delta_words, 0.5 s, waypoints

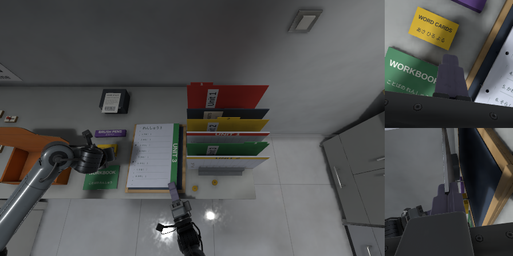R -84 782 89, -34 5 94, 6 100 -3, 4. L -353 739 211, -16 92 35, 96 7 26, 0. Base. Head 0 66. Camera 844, 0 91 41, 100 0 0

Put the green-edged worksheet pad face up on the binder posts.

R left 1 down 15 tipaway 1 close 4 L right 0 open 1 B500500500
